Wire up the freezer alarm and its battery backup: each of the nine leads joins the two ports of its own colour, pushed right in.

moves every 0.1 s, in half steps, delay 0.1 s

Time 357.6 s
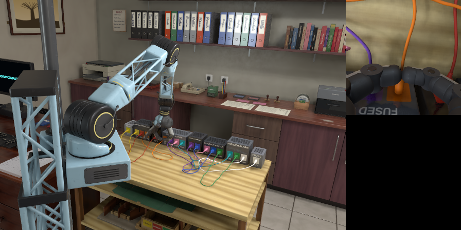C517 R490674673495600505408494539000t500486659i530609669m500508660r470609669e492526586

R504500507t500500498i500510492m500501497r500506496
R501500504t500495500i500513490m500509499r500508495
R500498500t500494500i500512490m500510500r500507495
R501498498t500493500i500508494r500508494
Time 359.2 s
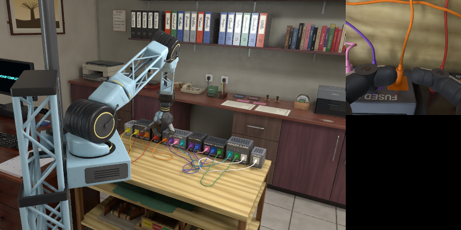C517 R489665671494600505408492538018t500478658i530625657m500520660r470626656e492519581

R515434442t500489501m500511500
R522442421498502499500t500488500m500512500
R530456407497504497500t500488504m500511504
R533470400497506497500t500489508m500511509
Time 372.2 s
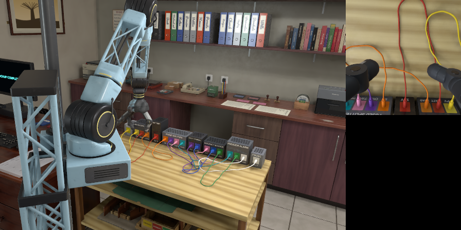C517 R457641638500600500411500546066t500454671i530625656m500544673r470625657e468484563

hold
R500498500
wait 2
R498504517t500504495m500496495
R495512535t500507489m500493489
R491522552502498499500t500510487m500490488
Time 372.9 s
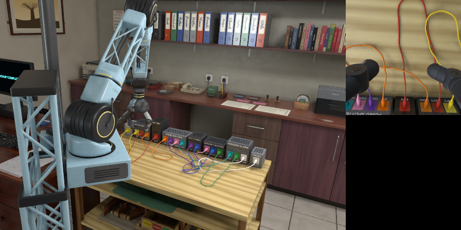C517 R457641639500600500411500546064t500455671i530625656m500543672r470625657e468485563

R490526563502496499500t500510491m500490492
R488528576504494499500t500507495m500490496
R488532586504494499500m500490499
R486536593504494501500t500502500m500490500
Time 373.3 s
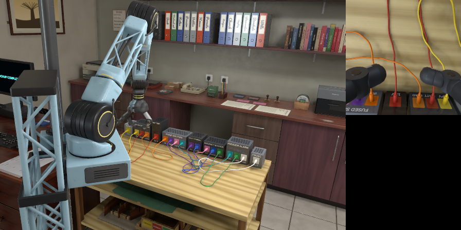C517 R455647654500600501410500543038t500468658i530625656m500529660r470625657e468496576

R487536595504494501500t500503501m500495500
R487538595504494501500t500503501m500495500
R484540594504494499500t500504501m500495500
R486544587t500506501m500496500
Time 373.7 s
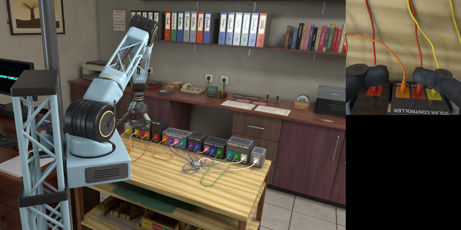C517 R452654671499600502408499540028t500470657i530625656m500522660r470625657e467507585

R488546578
R492548562t500505500
R495550549t500504500
R498546532t500504500
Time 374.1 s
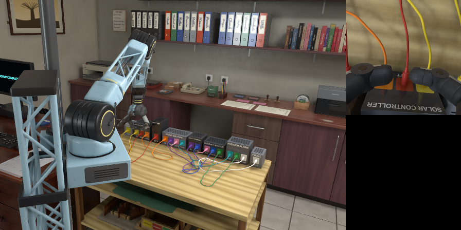C517 R450665689500600502408499538019t500476658i530625656m500518660r470625657e464526597

R501542518t500500499i500499501m500498499
R500532508t500502498i500496504m500495498r500496503
R501524504t500500499i500500501m500500499r500500499
R501512502t500502500m500502500r500501499
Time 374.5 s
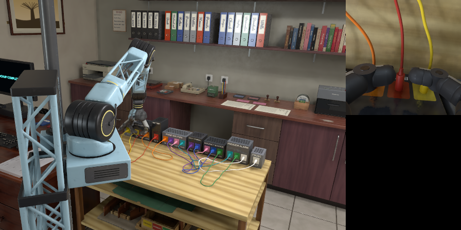C517 R449673692500600503408499538014t500478657i530624658m500515659r470622659e464532601

Rm500503501
Ri500501499
hold
hold
R502500499t500502500i500500499m500497499r500498502
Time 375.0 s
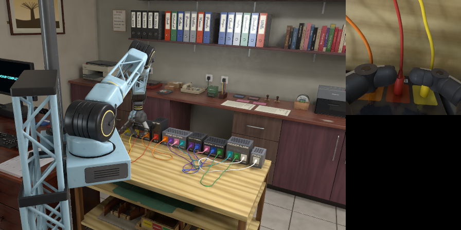C517 R450674693500600503408499538015t500480658i530623658m500518660r470625657e464533601

Rt500501500i500502498m500499500r500500501
R502500499t500504500i500502498m500496500
Rt500504500m500496500
R500500500t500504500m500496500
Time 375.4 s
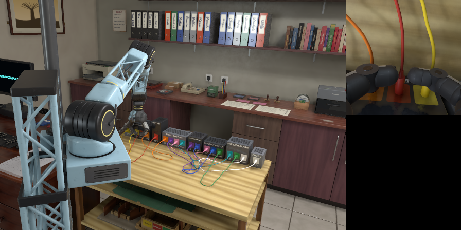C517 R450674693500600503408499538008t500483658i530621660m500514660r470624658e464533601

Rt500504500m500495500
Rt500504500r500501499
Rt500499500m500496500
Rt500499500m500499500
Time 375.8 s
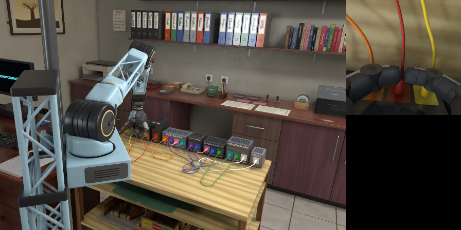C517 R450674693500600503408499538001t500486658i530621660m500510660r470623658e464533601

R500500500t500501499i500501499m500498499r500499500
Rt500503499i500497503m500496498r500495504
R503498503i500494505r500493506
R504498505t500503499i500494505r500495504
R506500507t500503499i500494504r500495504
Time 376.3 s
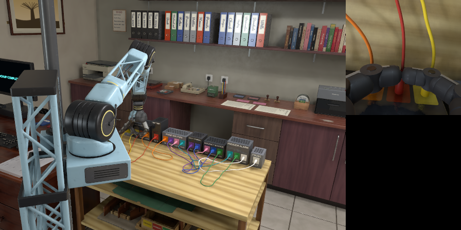C517 R450674693500600503408499538000t500486658i530618663m500507659r470617663e464533601

R506500509t500503499i500495503r500495504
R508500512i500497502r500494504
R509500516m500497499
R509500518t500503499r500494504
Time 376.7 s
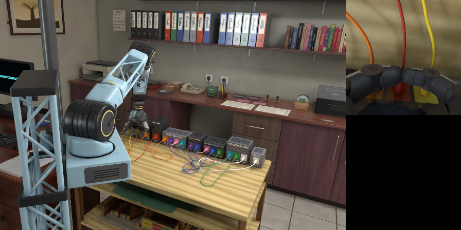C517 R450674693499600503408498538000t500487657i530607671m500507659r470617664e464534601

R512500520r500492506
hold
hold
R508500512t500502499i500505496m500499499r500494504
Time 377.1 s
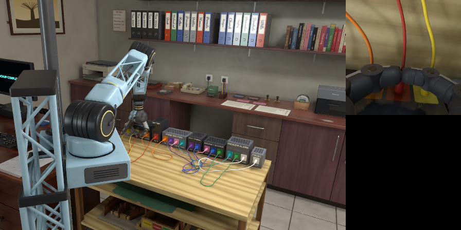C517 R450674693499600503408498538000t500487657i530607671m500507659r470617664e464534601

R504498505t500499500m500504500r500499501
R501498502t500495500i500512491m500509501r500506495
R500498500t500494500m500510501r500506495
R499496498t500493501r500506494
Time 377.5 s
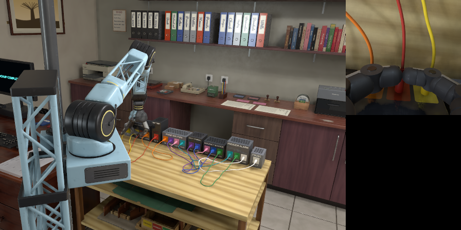C517 R450674693500600504408498538004t500485657i530611668m500512659r470619662e464533601

Rr500504496
R499496496t500498501i500505496r500503497
R499498498i500505496r500503497
Ri500505496
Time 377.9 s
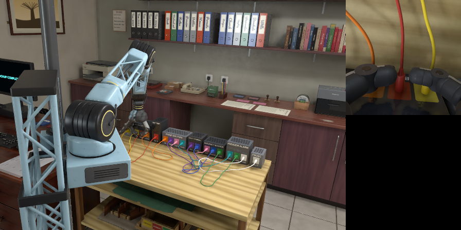C517 R450673693500600503408499538015t500480658i530618663m500517660r470621661e464532600

Ri500505495
Ri500504496r500503497
Ri500504496
R499494498i500503497r500503497
R499486498r500503497
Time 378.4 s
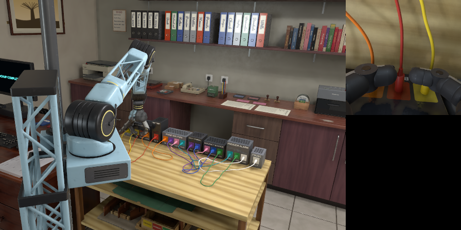C517 R450673693500600503408499538015t500480658i530620661m500517660r470619662e464532600

R498474494r500506494
R496464486i500503497
R506454476i500503497
R521450463i500506495
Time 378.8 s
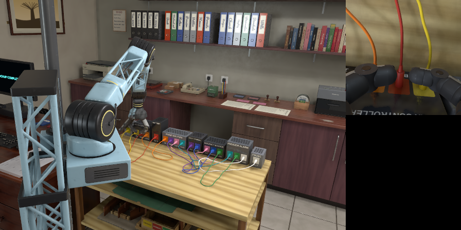C517 R450669692500600503408499538015t500480658i530619662m500517660r470618663e464528599

R546454454i500507494
R571466447i500508493
R589480445i500503497
R597492446
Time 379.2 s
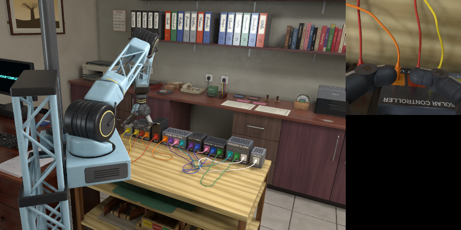C517 R460659682500600504408499538015t500480658i530625657m500517660r470619662e472516589

R598496448
R598500448498500499500
R598500450
R598502450
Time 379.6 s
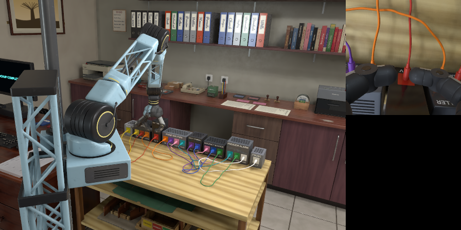C517 R480659671500600503408499538015t500480658i530624657m500517660r470619662e484512581

R599506452
R596510455
R581522470
R559540490
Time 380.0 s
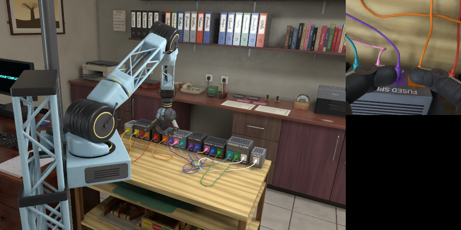C517 R498660662500600503408499538015t500480658i530624657m500517660r470619662e492511576

R537550506
R520550513
R509542510
R504532505
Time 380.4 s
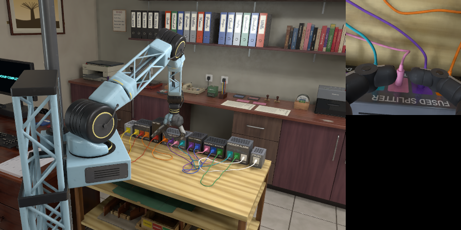C517 R507670662500600503408499538015t500480658i530624657m500517660r470619662e498521578

R501520504
hold
hold
hold
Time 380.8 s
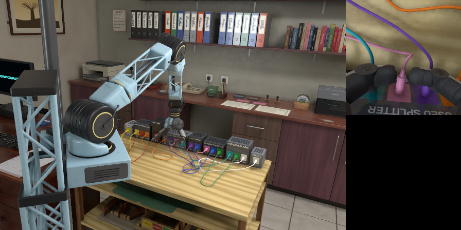C517 R508674663500600503408499538015t500480658i530624657m500517660r470619662e498523579

hold
R498502501t500501499
R498504501t500502499m500499500
Rt500505500m500495500
hold
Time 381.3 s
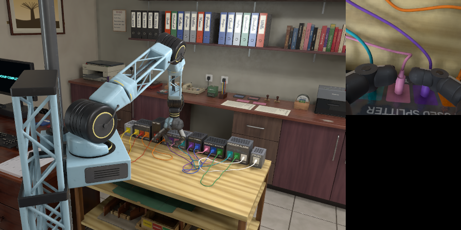C517 R507674663500600503408499538013t500481658i530624657m500517660r470619662e498523580

R500500500t500504500m500495500
Rt500504500m500495500
Rt500504500m500495500
Rt500501500m500495500
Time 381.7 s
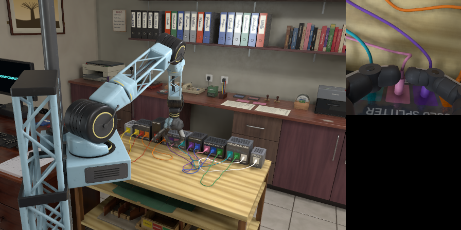C517 R507674663501600503408499538002t500485658i530624657m500511660r470619662e498523580

Rt500500499i500499501m500499499r500505495
Rt500502498i500495504m500497497r500503497
R501498502t500504497i500493506m500494496r500499501
R503498503i500492506m500494496r500495504
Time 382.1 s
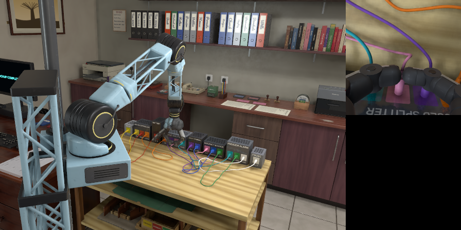C517 R507674663500600503408499538000t500485658i530622659m500508659r470618663e498523580

R504498507t500506497i500492506m500493497r500494504
R503500510i500492506r500494504
R504498514i500492505r500494504
R505500517t500503499i500492505m500498500r500494504
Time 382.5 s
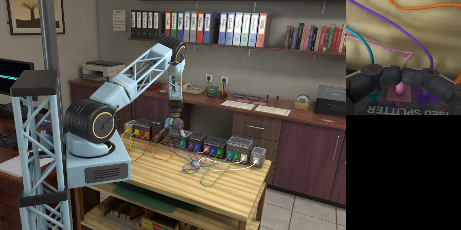C517 R508674664500600503408499538000t500487657i530612667m500506658r470611668e498524580

R508500521i500492505r500497502
R509500525i500497502r500500499
Ri500501500r500502498
Ri500503498r500501499
